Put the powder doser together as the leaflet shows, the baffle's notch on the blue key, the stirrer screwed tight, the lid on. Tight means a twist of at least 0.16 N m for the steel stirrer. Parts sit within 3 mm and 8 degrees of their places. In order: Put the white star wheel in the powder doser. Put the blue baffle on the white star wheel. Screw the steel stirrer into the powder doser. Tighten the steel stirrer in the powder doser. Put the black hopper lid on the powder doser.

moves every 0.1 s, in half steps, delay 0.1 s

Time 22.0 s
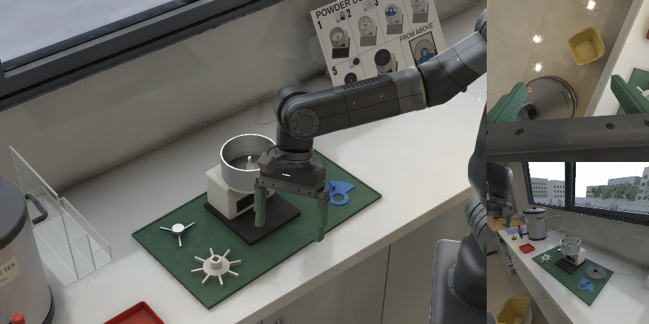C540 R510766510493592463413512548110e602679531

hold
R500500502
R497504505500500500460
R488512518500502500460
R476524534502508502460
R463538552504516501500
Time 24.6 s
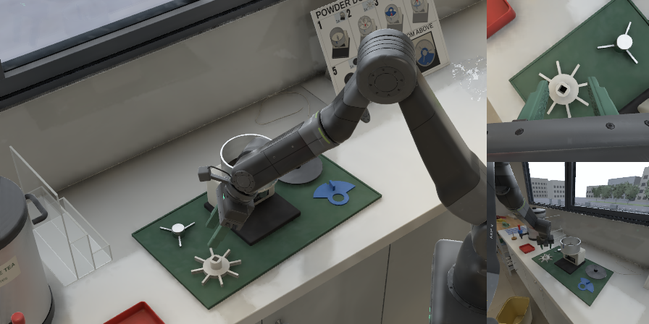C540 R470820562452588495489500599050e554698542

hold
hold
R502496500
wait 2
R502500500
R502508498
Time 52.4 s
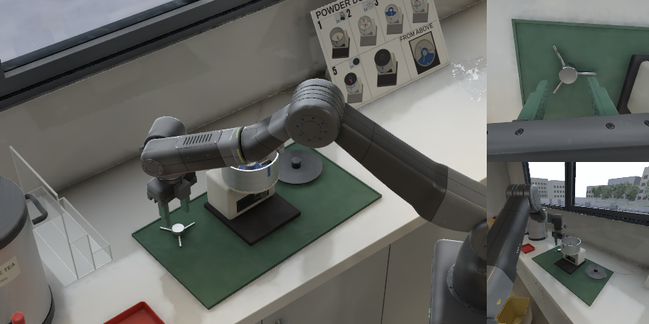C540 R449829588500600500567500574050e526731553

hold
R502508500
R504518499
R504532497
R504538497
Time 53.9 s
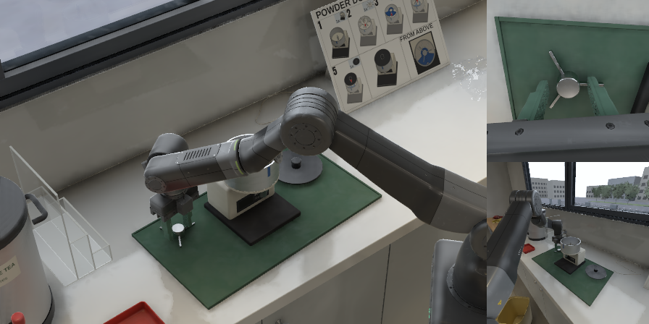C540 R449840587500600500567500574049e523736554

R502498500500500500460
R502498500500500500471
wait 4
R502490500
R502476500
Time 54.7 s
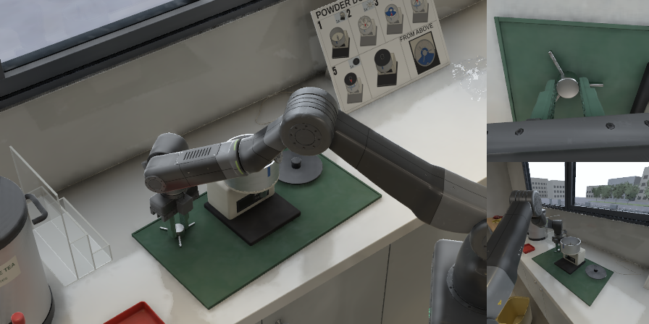C540 R449840587500600500567500574029e523735554

R506454501
R512434502
R521418505
R525408509
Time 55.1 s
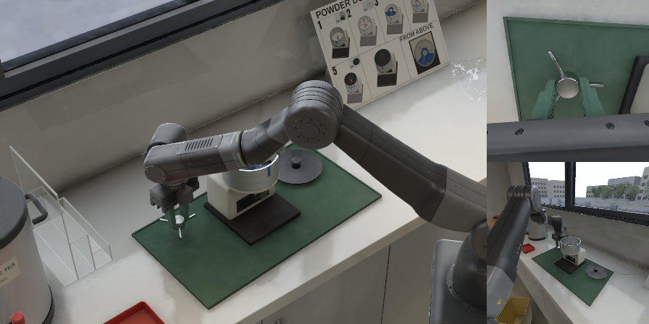C540 R451829588500600500567500574029e528727553

R530406512
R532408512
R532410512
R532410512
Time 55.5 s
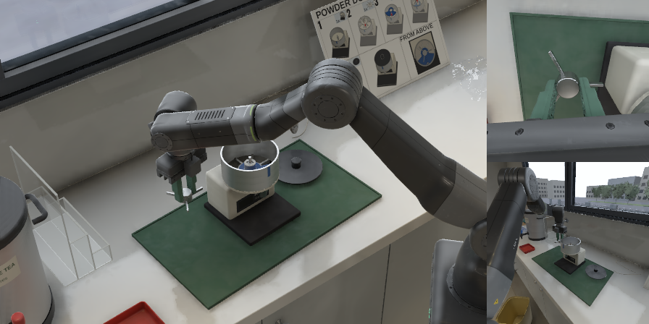C540 R457809590500600500567500574029e537716553

R536414513
R542422514
R553442519
R564462524
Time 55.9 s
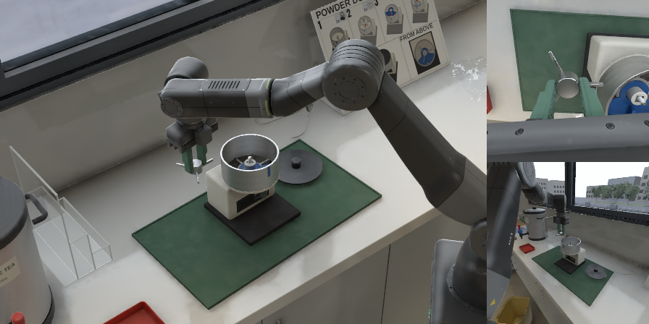C540 R464793593500600500567500574029e544709553

R571482529
R575494530
R574498528
R572500526
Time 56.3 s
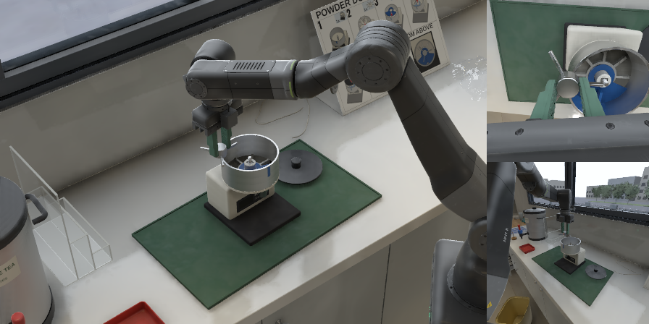C540 R478789599500600500567500574029e554700555

R562506524
R547514518
R528520510
R512522502
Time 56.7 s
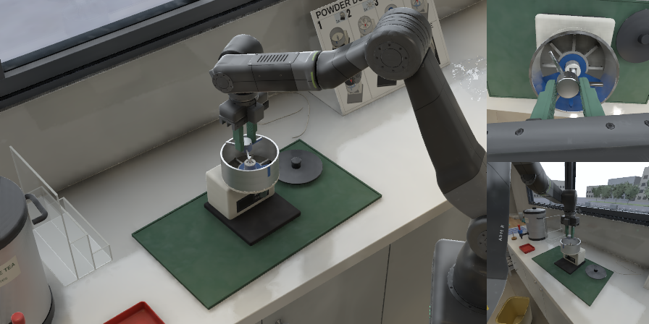C540 R492791605500600500568500574029e562696556

R506518499
R504510497
R502502498
hold
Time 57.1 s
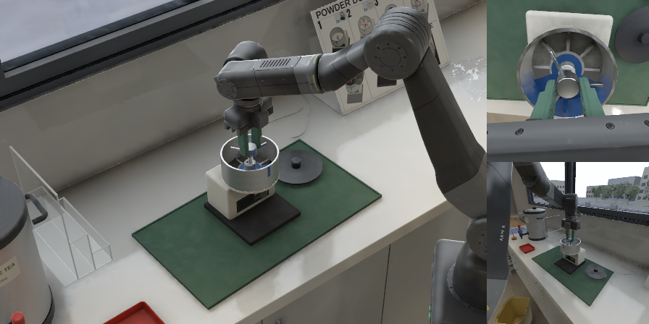C540 R493795605500600500567500574029e561696557

hold
R502498500
R500500500
R500504500
R500506498
R502508498
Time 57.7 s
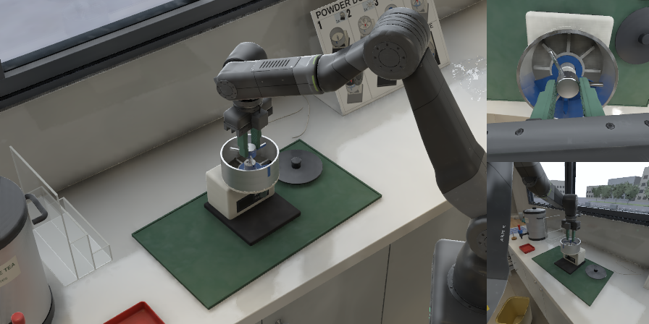C540 R493796605500600500567500574029e561697557

R502510498
R502510500
R502508500
R502508498
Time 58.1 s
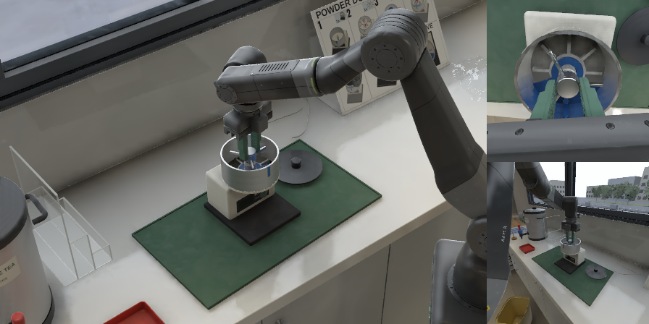C540 R492798605500600500567500574029e560697558

R502508498
R502508498
hold
hold
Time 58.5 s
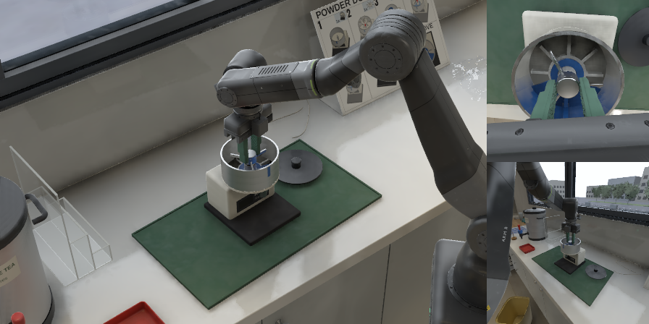C540 R493800605500600500567500574029e559698558

R502502500500544500500
R502502500500590500500
R502502500500606500500
R502502500500608500500
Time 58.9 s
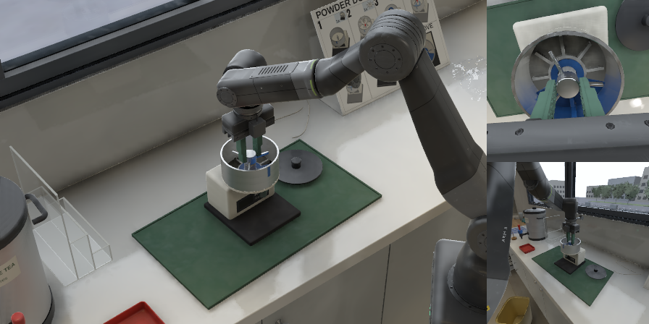C540 R492800605500600500592500539029e559698558

R502502500500608500500
R504502499500608500500
R504502499500608500500
R504502499500608500500
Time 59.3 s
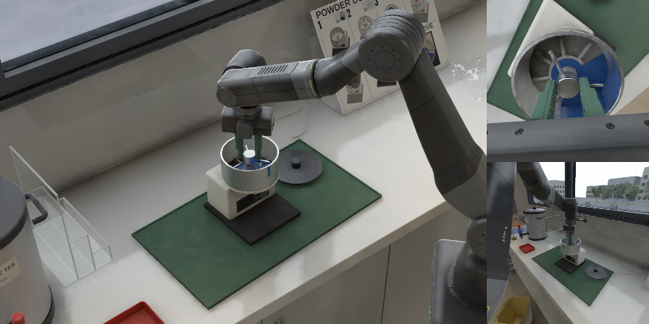C540 R492800605500600500592500461029e559698558

R504502499500608500500
R504502499500610500500
R504502499500610500500
R504502499500608500500
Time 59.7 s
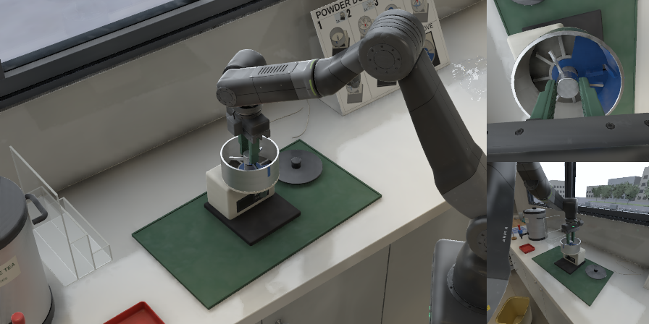C540 R492800605500600500535500406029e559698558

R506502497500608500500
R506502497500608500500
R506502497500608498500
R506502497500608498500
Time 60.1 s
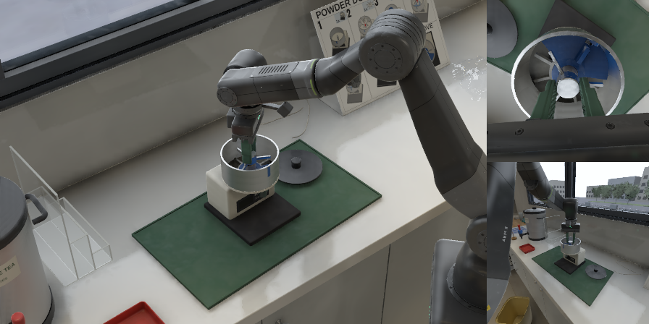C540 R492800605499600500466500406029e559698558

R506502497500610498500
R506500497500610498500
R503500495500608500500
R503500495500608500500
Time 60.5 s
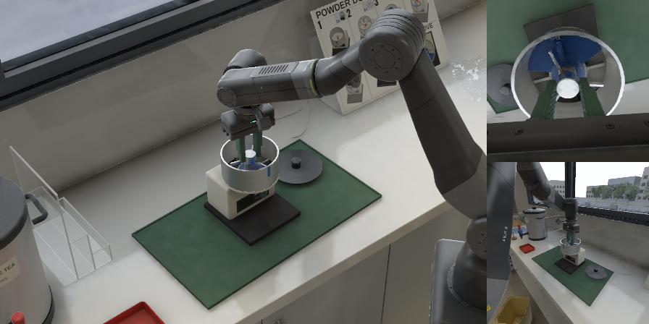C540 R492800606500600500408500461029e559698558

R503500495500608500500
R503500495498608500500
R503500495498608500500
R503500495500608500500
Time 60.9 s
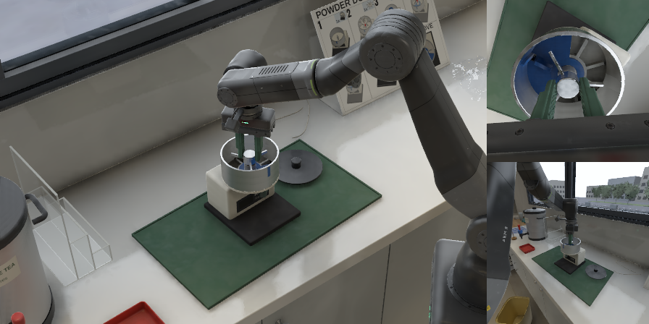C540 R492800606500600500412500548029e559698558

R501500496500608500500
R501500496500608500500
R501500496500608500500
R502500498500602500510
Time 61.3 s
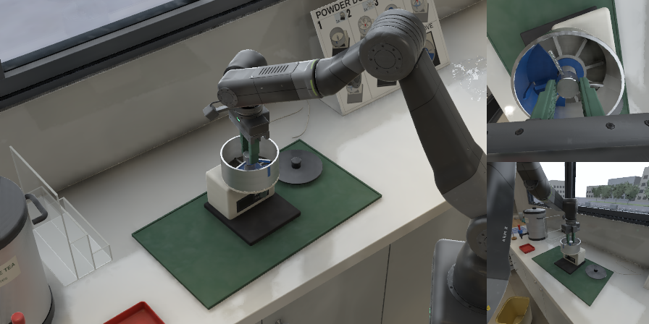C540 R493800605500600500465500594029e559698558

R502500498500564500508
R502500498500522500500
hold
hold
